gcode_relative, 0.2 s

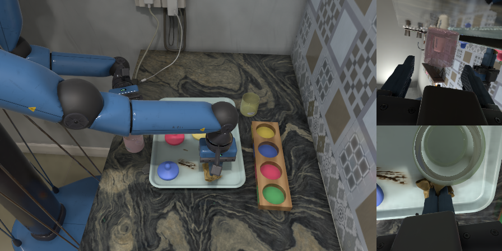R 623 -48 28, -3 0 -100, 99 13 -3, 5. L 352 86 65, 33 -91 -24, 94 34 0, 80. Base. Camera 588 -517 752, -6 66 -75, 100 8 -1

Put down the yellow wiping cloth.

T1 G91 G1 X-0.5 Y-0.3 Z-0.9 A0.0 B0.0 C0.0 S1.5
T2 G91 G1 X-0.5 Y0.1 Z0.5
